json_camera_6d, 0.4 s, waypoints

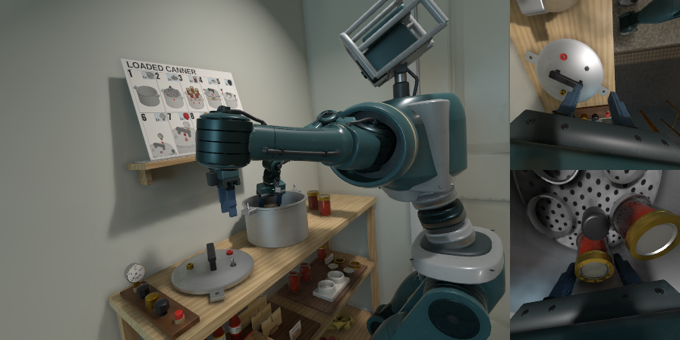R 63 162 1092, -2 90 43, -91 17 -39, 66. L -73 112 728, 13 99 11, 45 4 -89, 50. Base. Camera 397, -12 -98 -13
{"right": {"position": [0.063, 0.162, 1.092], "rotation": [0.423, 0.392, -0.817, -0.906, 0.167, -0.389], "gripper": 0.066}, "left": {"position": [-0.073, 0.112, 0.728], "rotation": [0.882, -0.164, 0.442, 0.455, 0.044, -0.890], "gripper": 0.050}, "base": [0.000, 0.000, 0.000]}

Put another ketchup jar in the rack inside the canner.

{"right": {"position": [0.062, 0.147, 1.088], "rotation": [0.424, 0.391, -0.817, -0.906, 0.168, -0.389], "gripper": 0.068}, "left": {"position": [-0.073, 0.112, 0.727], "rotation": [0.882, -0.164, 0.442, 0.455, 0.046, -0.889], "gripper": 0.050}, "base": [0.000, 0.000, 0.000]}
